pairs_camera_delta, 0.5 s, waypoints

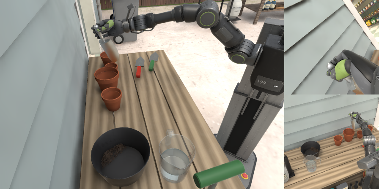R -214 -301 856, -70 53 -48, -70 -37 61, 9, tips 15 36 112, 23 63 113, 6 59 113, -12 57 110, -28 61 99. Camera 1558, -2 -76 -65

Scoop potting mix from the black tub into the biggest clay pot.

position x=+10 y=+32 z=-53 rotation rx=+18.7 ry=-2.0 rz=-11.7 grip=-9 thumb thumb_x=+7 thumb_y=+28 thumb_z=-13 index index_x=-1 index_y=-16 index_z=-5 middle middle_x=+0 middle_y=-1 middle_z=+0 ring ring_x=+0 ring_y=-1 ring_z=+0 little little_x=+0 little_y=-1 little_z=+0
